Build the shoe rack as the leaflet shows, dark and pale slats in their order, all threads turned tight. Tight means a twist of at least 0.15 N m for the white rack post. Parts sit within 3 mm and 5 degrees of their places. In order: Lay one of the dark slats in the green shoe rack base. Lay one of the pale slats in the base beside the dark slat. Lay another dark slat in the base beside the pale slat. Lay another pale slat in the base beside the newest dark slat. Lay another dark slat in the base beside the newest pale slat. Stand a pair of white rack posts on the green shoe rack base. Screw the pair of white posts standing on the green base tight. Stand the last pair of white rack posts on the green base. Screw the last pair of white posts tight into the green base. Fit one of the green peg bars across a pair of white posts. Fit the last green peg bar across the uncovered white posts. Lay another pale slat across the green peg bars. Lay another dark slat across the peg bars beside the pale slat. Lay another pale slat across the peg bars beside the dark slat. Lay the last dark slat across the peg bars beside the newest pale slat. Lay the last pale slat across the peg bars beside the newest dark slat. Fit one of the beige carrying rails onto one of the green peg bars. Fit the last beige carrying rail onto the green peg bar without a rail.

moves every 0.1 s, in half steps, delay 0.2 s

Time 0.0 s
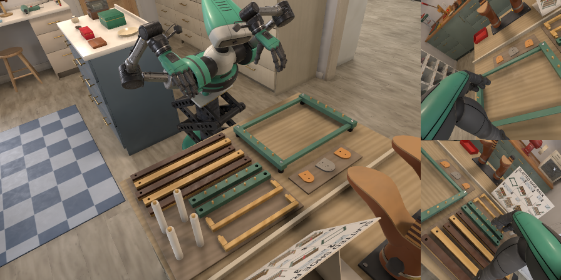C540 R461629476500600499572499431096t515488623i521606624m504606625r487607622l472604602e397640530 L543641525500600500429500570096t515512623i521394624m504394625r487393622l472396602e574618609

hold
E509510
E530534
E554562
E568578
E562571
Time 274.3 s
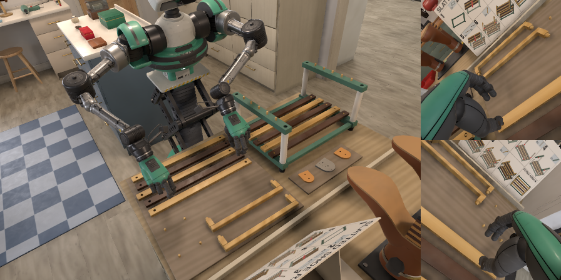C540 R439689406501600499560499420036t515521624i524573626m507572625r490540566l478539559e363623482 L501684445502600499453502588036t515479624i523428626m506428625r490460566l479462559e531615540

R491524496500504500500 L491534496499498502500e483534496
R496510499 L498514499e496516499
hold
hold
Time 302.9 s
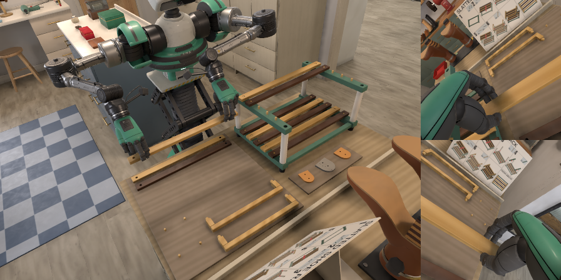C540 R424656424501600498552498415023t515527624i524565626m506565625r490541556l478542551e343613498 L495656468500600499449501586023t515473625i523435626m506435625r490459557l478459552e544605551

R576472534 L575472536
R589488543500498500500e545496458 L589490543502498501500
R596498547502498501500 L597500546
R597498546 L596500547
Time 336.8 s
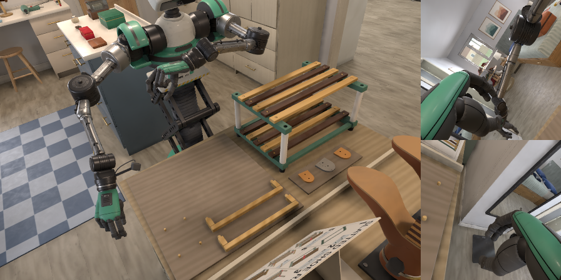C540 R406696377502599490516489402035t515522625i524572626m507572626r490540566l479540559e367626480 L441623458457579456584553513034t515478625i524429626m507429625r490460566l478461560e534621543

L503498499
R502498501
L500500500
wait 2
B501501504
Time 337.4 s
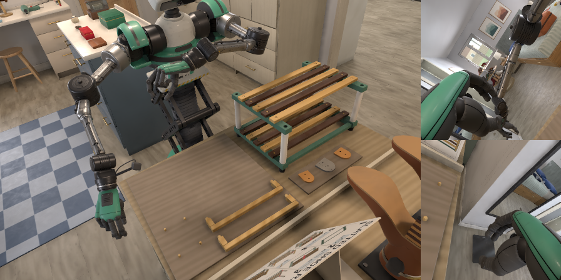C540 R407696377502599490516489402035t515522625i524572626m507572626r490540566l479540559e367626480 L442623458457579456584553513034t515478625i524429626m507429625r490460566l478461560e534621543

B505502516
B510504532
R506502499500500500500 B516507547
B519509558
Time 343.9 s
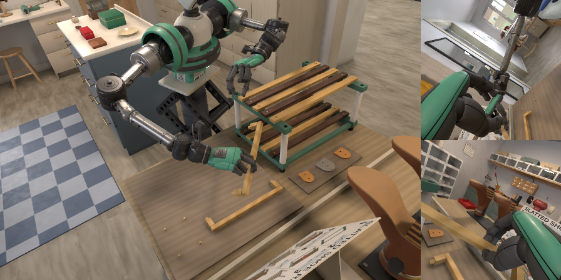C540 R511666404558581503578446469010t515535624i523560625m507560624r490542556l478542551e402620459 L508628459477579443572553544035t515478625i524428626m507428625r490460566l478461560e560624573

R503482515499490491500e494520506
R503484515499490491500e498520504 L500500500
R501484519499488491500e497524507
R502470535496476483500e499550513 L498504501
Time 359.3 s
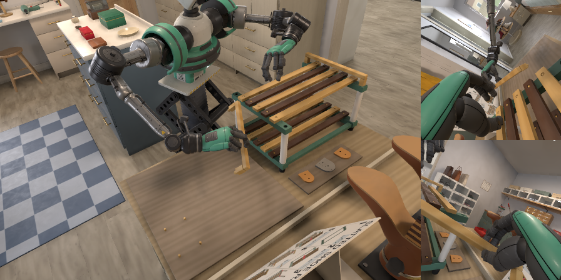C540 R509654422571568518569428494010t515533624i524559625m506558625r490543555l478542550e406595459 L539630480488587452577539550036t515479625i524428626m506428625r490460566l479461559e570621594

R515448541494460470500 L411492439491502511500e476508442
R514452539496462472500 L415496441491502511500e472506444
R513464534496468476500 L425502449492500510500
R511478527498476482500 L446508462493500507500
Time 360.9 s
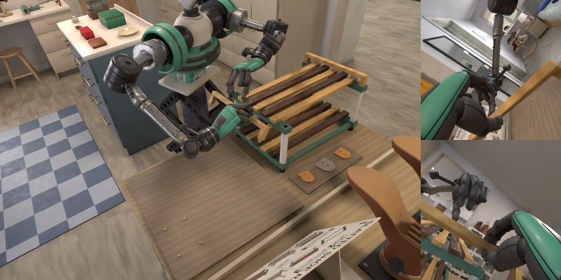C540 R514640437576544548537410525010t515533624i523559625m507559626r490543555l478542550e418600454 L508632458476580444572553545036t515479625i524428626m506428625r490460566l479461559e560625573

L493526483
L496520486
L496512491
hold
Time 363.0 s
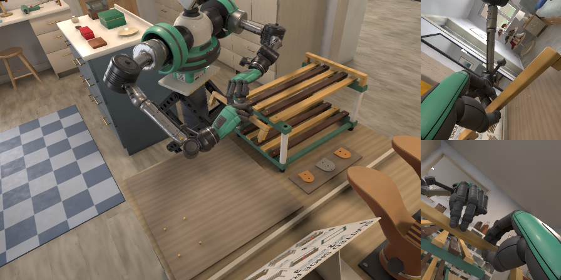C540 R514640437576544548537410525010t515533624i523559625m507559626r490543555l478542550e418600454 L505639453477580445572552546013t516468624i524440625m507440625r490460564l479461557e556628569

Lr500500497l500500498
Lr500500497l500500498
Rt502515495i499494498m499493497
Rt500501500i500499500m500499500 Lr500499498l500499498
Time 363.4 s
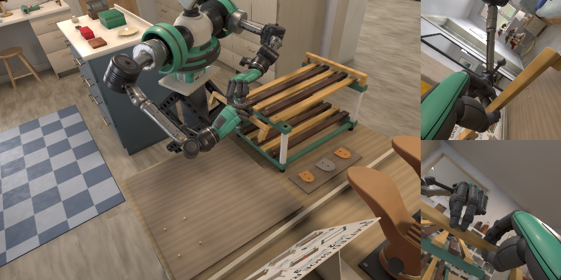C540 R514640437576544548537410524010t515533624i523559625m507559626r490543555l478542550e418600454 L505639453477580445572552546013t515468624i524440625m506440625r490460560l479461554e556628569

Rt500499500i500501500m500501500
Rt500499500i500502500m500502500
Rt500499500i500502500m500502500 Li498511496r499499499l500499499
Rt500498500i500503500m500502500
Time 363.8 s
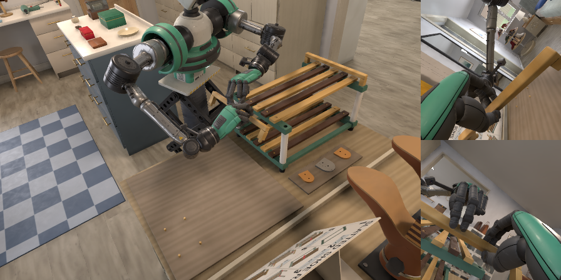C540 R514640437576544548537410524014t514531625i523560625m507560626r490543555l478542550e418600454 L505639453477581445572552546013t515468624i524440625m506440625r490459558l479460552e556628569

Rt500495500i500506500m500507500r500499502l500499501
Rm500506499r500498506l501498505 Lr500499499l500499500
Rt501497500i501503500r500498504l500498504
Ri501501500r500497504l501498504
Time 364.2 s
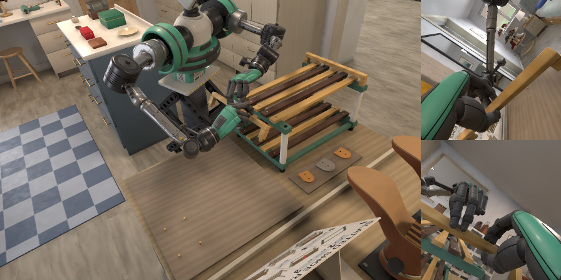C540 R514640437576544548537410524022t514528625i523565625m507565626r490543557l478542551e418600454 L505639453477581445572552546013t515468624i523440625m506440625r490459557l478459551e556628569

R496496498m499500500r500498504l500499504 L503498505502500496500
R488492493 L513496513506500491500
R476486489l500500503 L524492525511500483500e518460512
R458476484r500500502 L537488538517500475500e522440519
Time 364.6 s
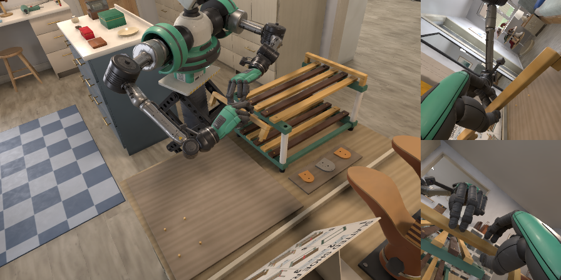C540 R514639437576544548537410524026t515526625i524567625m506568625r490539563l479539557e418600454 L506639454479582446573549546013t515468624i523440625m506440625r490458556l478458551e556627569

R451470487 L542486542519500471500
R456474496r500501501e447534514 L532486534516500477500
R466480503500498500500r500501501e444558520 L522492526512500482500
R474484508500496500500e447592521 L522492522512500485500t501480493r500499499
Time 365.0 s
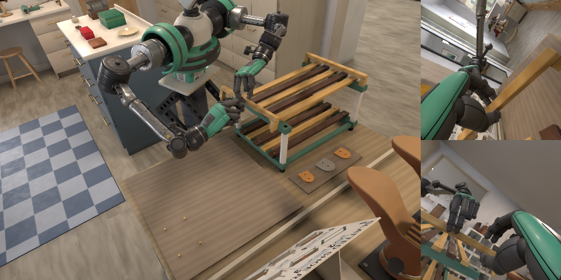C540 R505634434576545548537411525026t515526625i524567625m506567625r490539565l479539559e410602456 L515637462495589456581530551013t515468624i523440625m506440625r490458556l478458551e560617572

R472482504e454602525 L522492522512500485500
R463480503500500500500e462588530 L524494525511500483500
R450480507 L528498532513500479500
R451486509 L530504531514500478500
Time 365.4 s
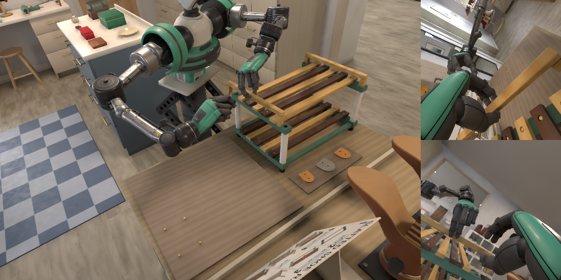C540 R499630435575544549537410525026t515526625i524567625m506567625r490540566l479539559e400619460 L520636467506593463583516553013t515468624i523440625m506440625r490457556l478458551e562610574

R467494505 L519506518510500486500
R485504503 L508510509506500494500
R496504501500500500500
hold
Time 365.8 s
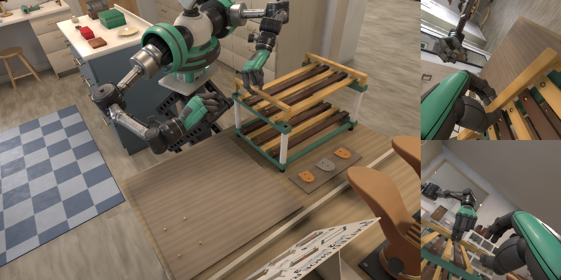C540 R490628436575545548537411525026t515526625i524567625m506567625r490540566l479539559e394631467 L525637472517594470584501553013t515468624i523440625m506440625r490457556l478458551e562605576

hold
hold
hold
hold
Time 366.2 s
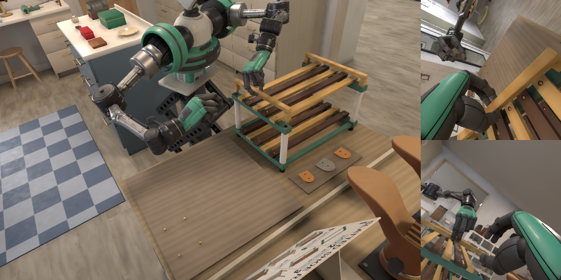C540 R490629436575545548537411525026t515526625i524567625m506567625r490540566l479539559e393632467 L526638472518594471585501553013t515468624i523440625m506440625r490457556l478458551e562605576

L497502502
L495506503
L495508503
L497508502
L498510501i498512496
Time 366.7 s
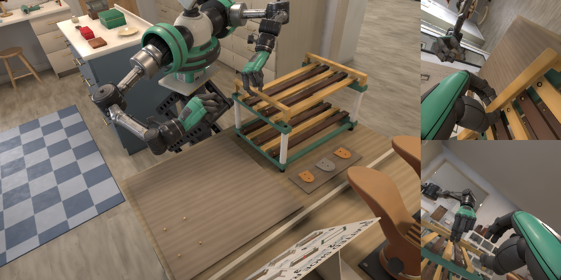C540 R490629436575545548537411525026t515526625i524567625m506567625r490540566l479539559e393631467 L525639472518594471585501553013t515468624i523440625m506440625r490457556l478458551e563606576

L498512501
L499512503
L501510502
L500506500
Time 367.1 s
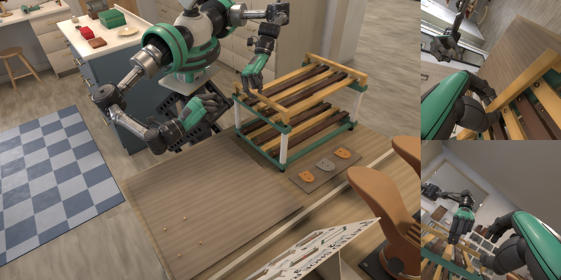C540 R490629436575545548537411525026t515526625i524567625m506567625r490540566l479539559e393631467 L524641473518594471585501553013t515468624i523440625m506440625r490457556l478458551e563607576

L500504500
L500506500
L500508500
L500510500
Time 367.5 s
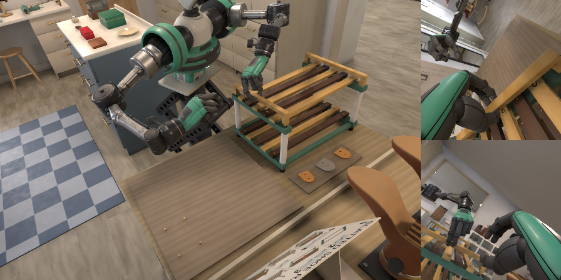C540 R490629436575545548537411525026t515526625i524567625m506567625r490540566l479539559e393631467 L525643473518594471585501553013t515468624i523440625m506440625r490457556l478458551e563608576

L499508503e501496502
hold
hold
L500502500t502483495i499511496m500508497
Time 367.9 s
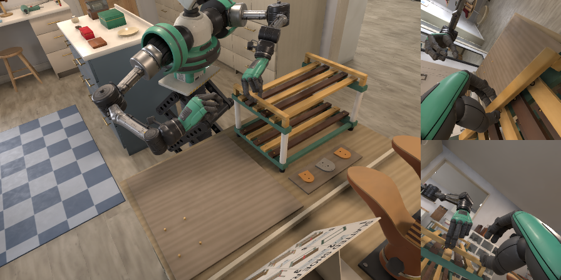C540 R490629436575545548537411525026t515526625i524567625m506567625r490540566l479539559e393631467 L525645473518594471584501554012t514468624i523440625m506440625r490457556l478458551e563608577

Lt501493499i499504499m500503499
Lt500501500i500499500m500499500
L500504500
Lt500501500i500498500m500498500
Lt500501500i500498500m500498500
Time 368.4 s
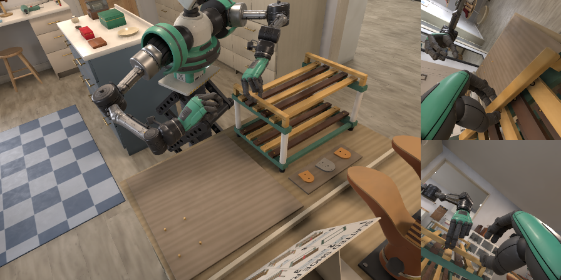C540 R490629436575545548537411525026t515526625i524567625m506567625r490540566l479539559e393631467 L525645473518594471584501553016t514470625i523439625m506439625r490457556l478458551e563608577

L497498499t500504500i500495500m500495500r500500501
L497494499t501509500i500490500m500490500r500501502l500500503
L498484501t501514500i500485500m500486500r500502506l501502505
L502474503i500487500m500488500r500501504l500501503
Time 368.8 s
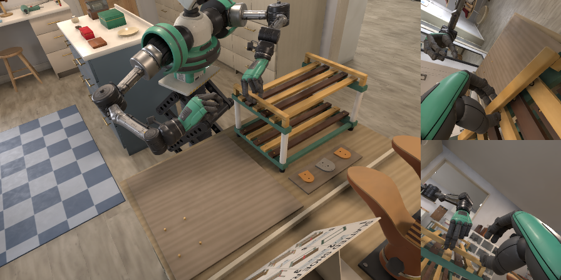C540 R490629436575545548537411525026t515526625i524567625m506567625r490540566l479539559e393631467 L524645472518594471585501553023t514473625i523435625m506435625r490457556l478458551e563608577

L503458512r500503504l501502504
L505446526r500502503
L508446552m501499500r500501503l501501503
L512454576e526478564
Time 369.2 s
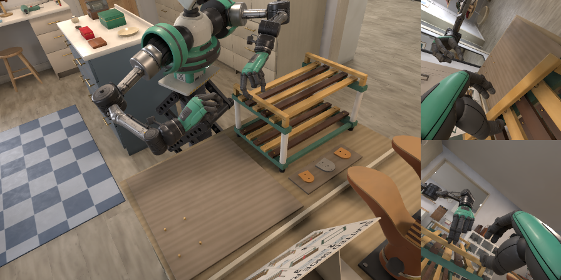C540 R490629436575545548537411525026t515526625i524567625m506567625r490540566l479539559e393631467 L525638474518594471584501554049t515485625i523421625m506421625r490460562l478461557e563606577

L515460591r500500502l500500502e528480582
L516462600r500499502l500500501
L515462603
L515464603
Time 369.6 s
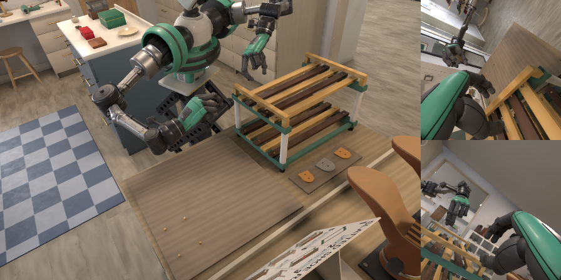C540 R490629436575545548537411525026t515526625i524567625m506567625r490540566l479539559e393632467 L528628491518594470585501553050t515486625i523420625m507421625r490461565l479461559e568602590

L513474592
L511486574e503500570
L508498548
L504504524
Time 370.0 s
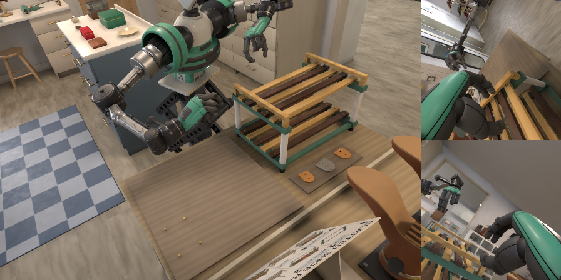C540 R490629436575545548537411525026t515526625i524567625m506567625r490540566l479539559e393631467 L532622511518594470584501554050t515486625i523420625m507421625r490460566l479461560e572602609

L501506509
hold
hold
hold
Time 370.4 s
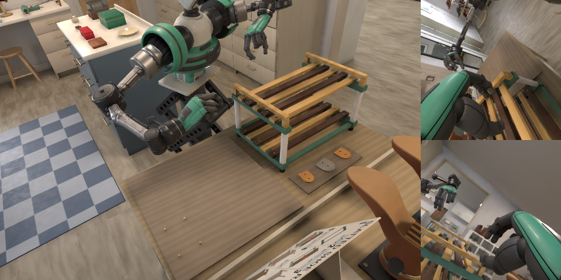C540 R490629436575545548537411525026t515526625i524567625m506567625r490540566l479539559e393631467 L533623516518594470585500553050t515486625i523420625m507421625r490460566l479461560e573602616

hold
hold
hold
hold
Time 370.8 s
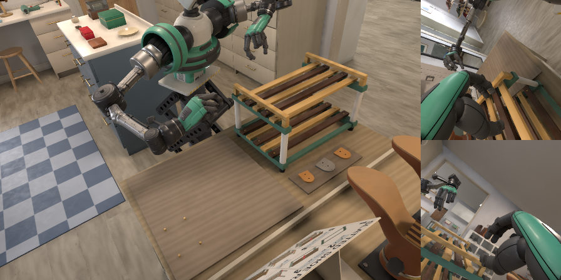C540 R490629436575545548537411525026t515526625i524567625m506567625r490540566l479539559e393631467 L533623516518594471585500553050t515486625i523420625m507421625r490460566l479461560e573602616

hold
hold
hold
hold
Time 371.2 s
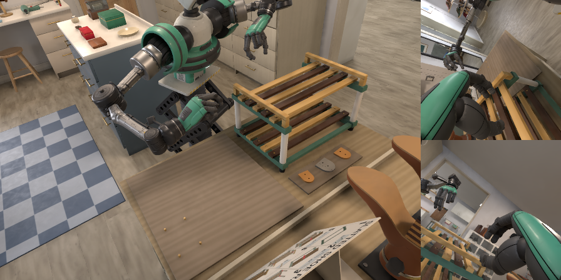C540 R490629436575545548537411525026t515526625i524567625m506567625r490540566l479539559e393631467 L533623516518594471585500553050t515486625i523420625m507421625r490460566l479461560e573602616

done
